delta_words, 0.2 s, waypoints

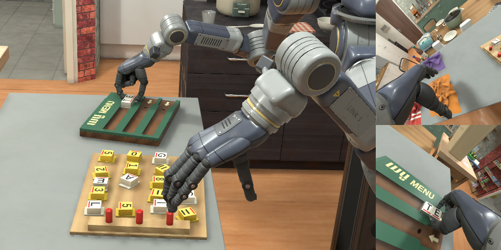R -131 678 1673, -1 100 0, -98 -1 19, 19, tips 15 24 124, 15 70 125, 7 45 63, -11 42 56, -22 42 51. L 58 468 786, 0 100 0, 99 0 14, 96, tips 15 12 123, 21 -106 124, 4 -106 125, -13 -107 122, -28 -104 102. Base. Camera 716, 2 41 91, 100 -5 0

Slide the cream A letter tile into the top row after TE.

R up 4 open 2t500498500i500501500m500500506r500498506l501498505 L right 0 B500500500
